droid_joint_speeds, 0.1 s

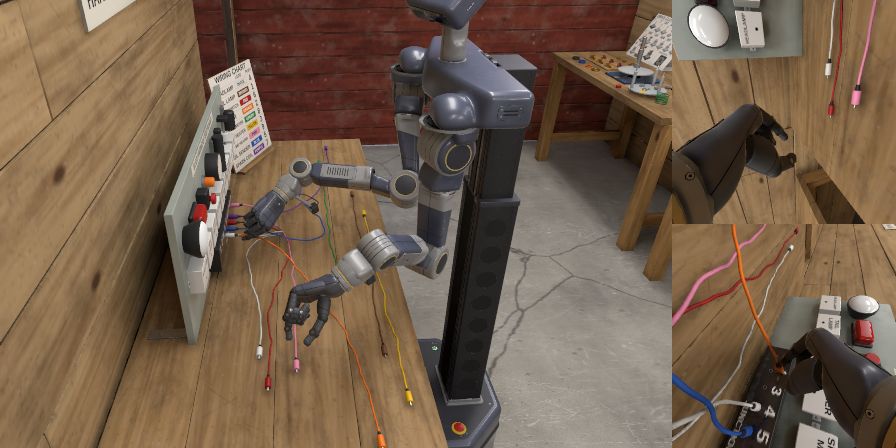R joints 106 -44 -91 90 9 -59 -131, 568 0 911, 76 -10 -64, 12 99 0, 2, tips 15 35 125, 15 59 126, 6 45 64, -10 42 57, -22 42 51. L joints 17 6 33 114 25 -67 -93, 420 490 972, 32 69 -65, -91 42 0, 13, tips 15 -27 124, 15 -66 126, 6 -43 74, -10 -40 66, -21 -39 60. Torso joints 635. Base. Camera 395 1304 1733, -5 -85 -52, -100 6 0

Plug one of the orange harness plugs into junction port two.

[-0.73, 0.10, 0.29, 0.80, -0.07, -0.25, 0.32, 1.00, 0.000, 0.000, 0.000, 0.000, 0.000, 0.000, 0.000, 0.000, 0.000, 0.000, 0.000, 0.000, 0.000, 0.000, 0.000, 0.01, -0.01, 0.01, 0.02, 0.02, -0.01, -0.01, 0.87, 0.000, 0.000, 0.000, 0.000, 0.000, 0.000, 0.000, 0.000, 0.000, 0.000, 0.000, 0.000, 0.000, 0.000, 0.000, 0.000, 0.000, 0.000, 0.00]
